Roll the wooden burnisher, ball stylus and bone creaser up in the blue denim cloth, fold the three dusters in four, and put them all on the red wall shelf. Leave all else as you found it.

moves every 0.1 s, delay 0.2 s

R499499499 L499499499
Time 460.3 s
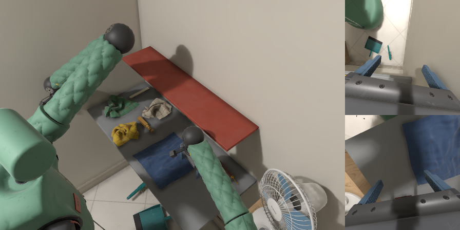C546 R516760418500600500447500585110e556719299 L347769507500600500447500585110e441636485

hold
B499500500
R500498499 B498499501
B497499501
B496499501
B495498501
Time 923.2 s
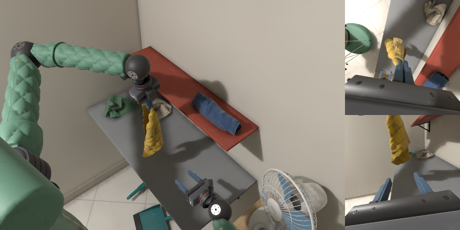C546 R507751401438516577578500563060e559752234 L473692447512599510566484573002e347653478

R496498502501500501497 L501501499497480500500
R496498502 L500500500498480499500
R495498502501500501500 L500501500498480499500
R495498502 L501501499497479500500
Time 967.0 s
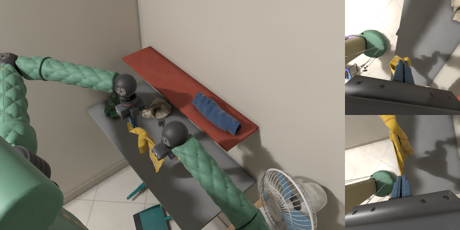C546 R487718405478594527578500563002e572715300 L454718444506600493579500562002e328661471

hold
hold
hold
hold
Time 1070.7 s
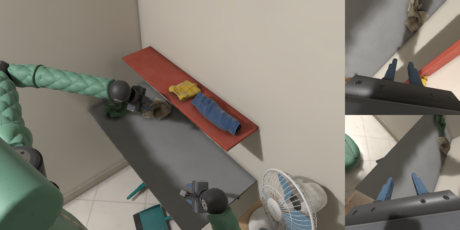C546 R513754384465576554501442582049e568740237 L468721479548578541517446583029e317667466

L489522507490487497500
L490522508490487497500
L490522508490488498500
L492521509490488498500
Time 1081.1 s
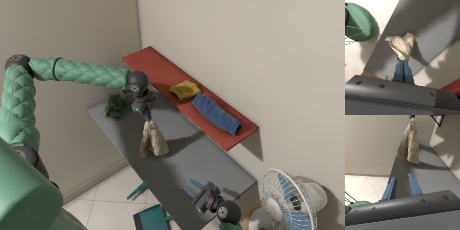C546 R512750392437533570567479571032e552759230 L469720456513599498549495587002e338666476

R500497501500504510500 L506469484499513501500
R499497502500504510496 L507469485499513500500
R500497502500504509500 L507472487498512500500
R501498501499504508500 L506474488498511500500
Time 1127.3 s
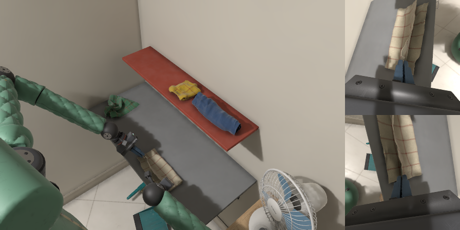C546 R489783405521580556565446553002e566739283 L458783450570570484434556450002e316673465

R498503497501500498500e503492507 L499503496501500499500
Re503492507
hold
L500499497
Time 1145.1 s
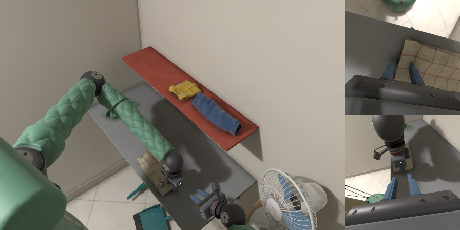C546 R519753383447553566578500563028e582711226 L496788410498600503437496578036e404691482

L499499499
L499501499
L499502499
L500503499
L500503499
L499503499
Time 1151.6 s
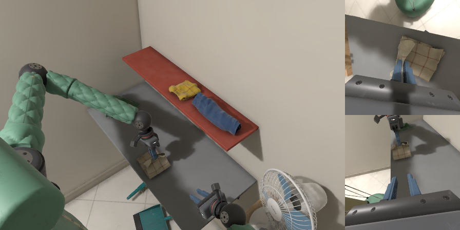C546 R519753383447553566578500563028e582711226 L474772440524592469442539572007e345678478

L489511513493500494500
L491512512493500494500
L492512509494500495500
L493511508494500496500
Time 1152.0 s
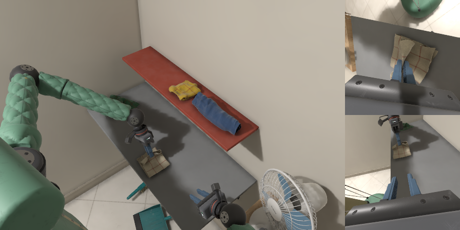C546 R519753383447553566578500563028e582711226 L469777446532586460446551567007e336678475

L494510507495500496500
L495509506496500496500
L496506504
L498502501499500499500
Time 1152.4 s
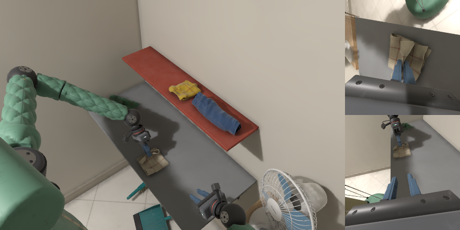C546 R519753383447553566578500563028e582711225 L466783450538580453450560562007e334679474

L499500499499500500500
hold
hold
hold
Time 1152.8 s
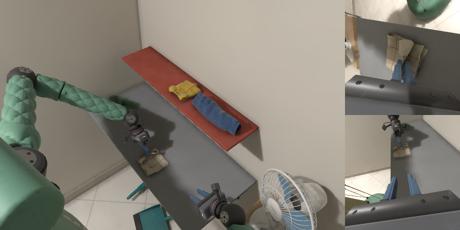C546 R519753383447553566578500563028e582711225 L465784451539578451451562561007e333680473

hold
hold
L500498498
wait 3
L500499499500500499500
L499500499499500498500e506501502
L498501500496500497500e506502502
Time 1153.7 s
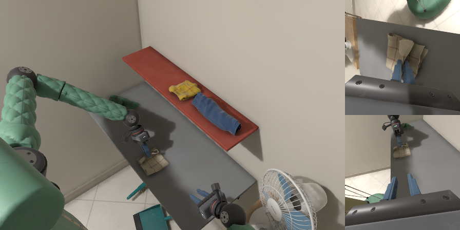C546 R519753383447553566578500563028e582711225 L465784451539578451451562561007e333680473

L498502501495500496500
L498504502494500495500
L498503502494500495500
L498502501496500497500
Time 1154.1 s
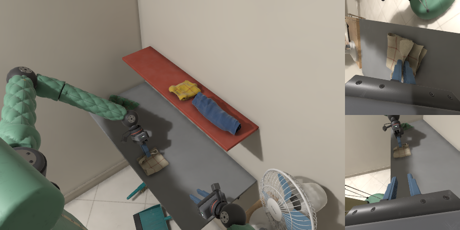C546 R519754383447553566578500563028e582711225 L465785451542574448454567558007e333680473

L499500500498499498500
hold
hold
hold
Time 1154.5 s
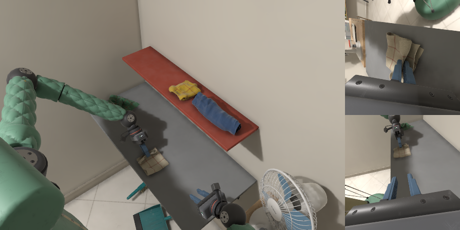C546 R519753383447553566578500563028e582711225 L464787452546569443457573554007e333681473

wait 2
L499498499500501500503
L499497500
L498496501500500500509
L497495503500500500500
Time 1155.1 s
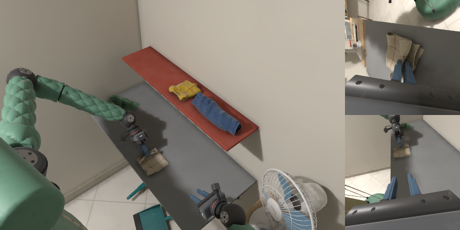C546 R519753383447553566578500563028e582711225 L464787452546568443457573553007e333681473

L495496504
L494497506
L492497508
L491497510
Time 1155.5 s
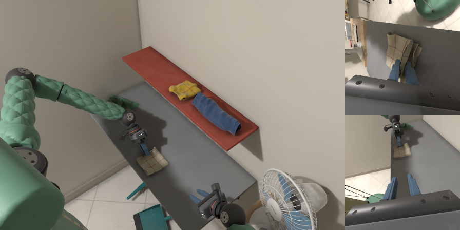C546 R519753383447553566578500563028e582711225 L463785454546568443458573553016e331680472

L491497510
L491496510501500501500
L492494509502500502507
L493490508505500504500
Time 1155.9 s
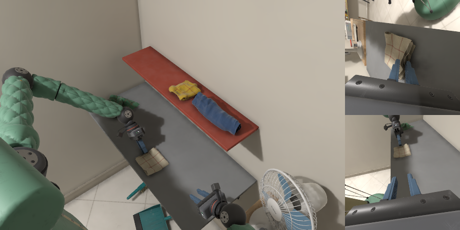C546 R519753383447553566578500563028e582711225 L460785458546568443458573553016e329679471

L494485507508500506514
L495482506509500507500
L495483504509500507500
L497487502507500505500
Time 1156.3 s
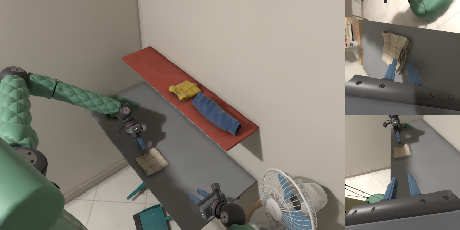C546 R519753383447553566578500563028e582711225 L457782462542574447454567558030e326677470

L498492500504500503500
hold
hold
hold
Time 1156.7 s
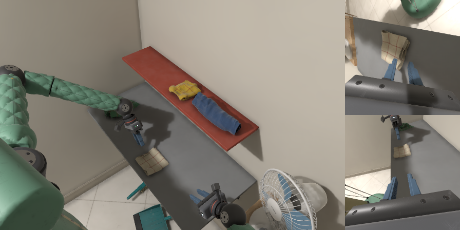C546 R519753383447553566578500563028e582711225 L455777463536582455449558564030e324675469

L501498497501500501500
L504498493503500502500
L509498487506501505500
L513498481509501507503
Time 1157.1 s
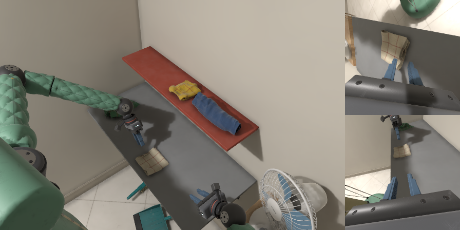C546 R519753383447553566578500563028e582711225 L456777463535583456448556564030e324675469

L516497477511500508500
L518497474513500509504e531506513
L519497473514500510500e538506515
L518498474514500510500e542508515
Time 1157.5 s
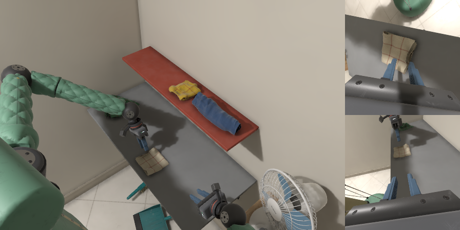C546 R519753383447553566578500563028e582711225 L461776455526591467443542571034e329676472

L517501475513500510500e545508515
L517503475513500510500e552511514
L516504476513500511500
L515505475512500510503
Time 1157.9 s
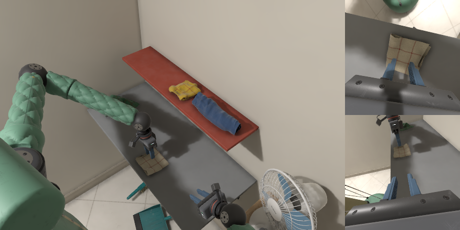C546 R519754383447553566578500563028e582711226 L469777445512598485439519577034e344679478

L514507478511500508500
L511509482508500506500
L508512487505500504500
L505514492
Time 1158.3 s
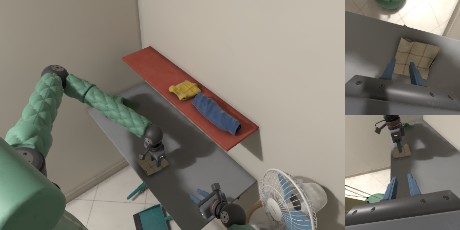C546 R519754383447553566578500563028e582711226 L476780437499600502438498578037e365683482

L502513495
L500510497
L500506498
L500503499
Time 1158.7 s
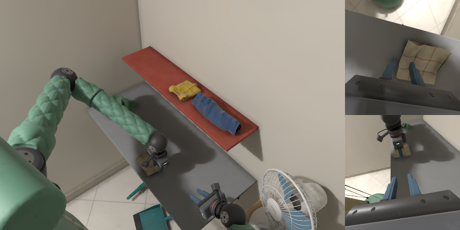C546 R519753383447553566578500563028e582711226 L478786434496600504438494578037e373687483

hold
L500499499
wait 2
L500499499
L500501499
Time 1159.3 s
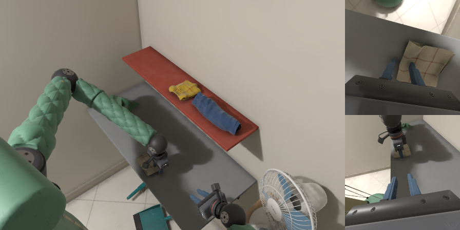C546 R519753383447553566578500563028e582711226 L478788434496600504438494578037e374688483

L500502498
L499503498
L499503499e508500500
L500503499
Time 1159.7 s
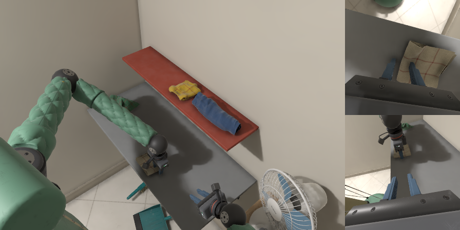C546 R519753383447553566578500563028e582711226 L478789434497600504438494578037e374689482

L500502499
L499503499
L500498499
hold
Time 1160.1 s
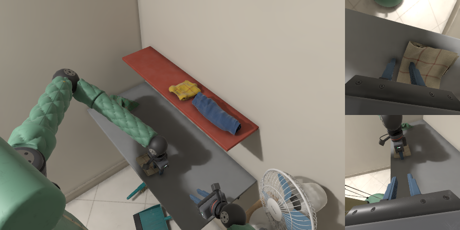C546 R519753383447553566578500563028e582711226 L478790434497600504438494578037e375689483

hold
L499499499
hold
hold
hold
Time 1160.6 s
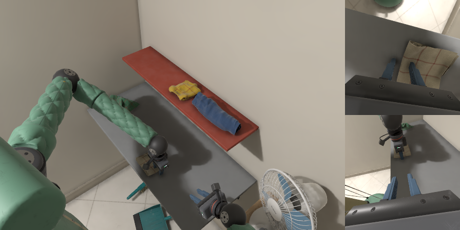C546 R519753383447553566578500563028e582711226 L478790434496600504438494578037e375689483

L499500499
L499500499501500500497
L499500500
L499501500500500501493
L499501500500500501500
L499501500501500500496
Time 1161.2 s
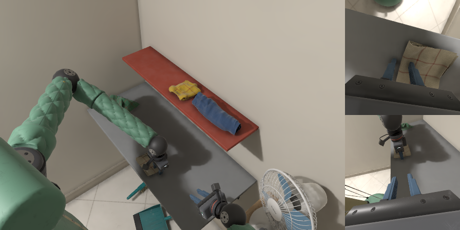C546 R519753383447553566578500563028e582711226 L478790434496600505438494578030e375689483

L498500501
L498501500500500500496
L498501501
L499501500501500501496
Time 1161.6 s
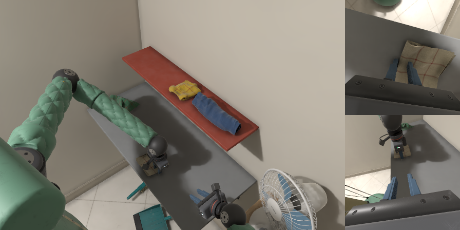C546 R519753383447553566578500563028e582711226 L477790434496600506438493578022e375689483

L499500500
L499501500501500500496
L498501501
L497501501500500500494
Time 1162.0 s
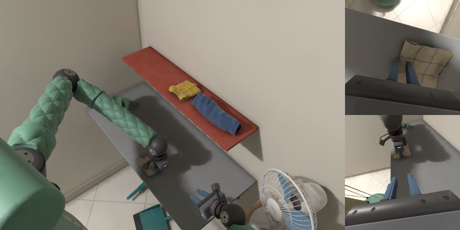C546 R519753383447553566578500563028e582711226 L477790435495600507438491578016e375689483

L497501501500500501500
L498501501501500501500
L498500501501500501497
L498501501
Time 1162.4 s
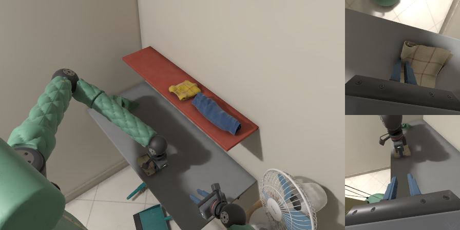C546 R519753383447553566578500563028e582711226 L476790435494600507438491578010e374689483

L498501502501500500497
L498500501
L498500501
L498501501501500501500
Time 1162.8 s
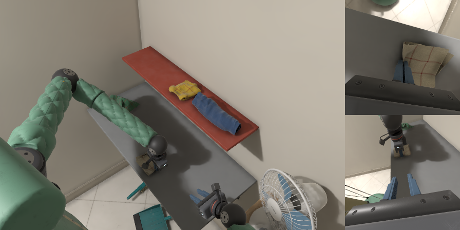C546 R519753383447553566578500563028e582711226 L476790436494599508438490578002e374688483

hold
hold
hold
L499500499
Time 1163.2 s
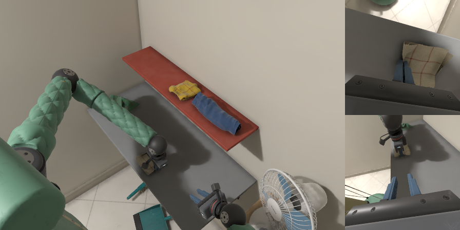C546 R519753383447553566578500563028e582711226 L476790437493599509438489578002e374688483

L499499499
L499497499
L499496500500500499518
L499495500499500499500
L499494499498500498538
L500495499497500498500
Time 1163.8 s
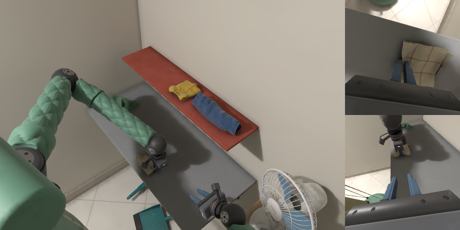C546 R519753383447553566578500563028e582711226 L475790437493599509438489578018e374688482

L499496500498500498500
L499498500498500499500
L499498499499500499500
hold
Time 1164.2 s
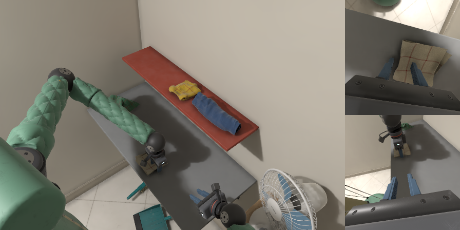C546 R519753383447553566578500563028e582711226 L475788437496600505438493578046e371687482

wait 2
L500499499
L499499500500500500497
hold
L498499501500499500500
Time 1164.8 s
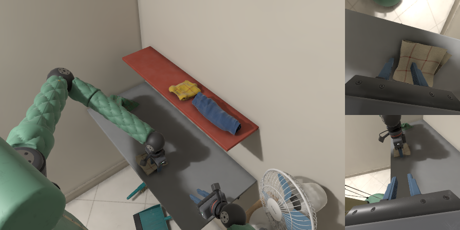C546 R519753383447553566578500563028e582711226 L475788437497600505438494578046e370687482

hold
L499500500
hold
hold
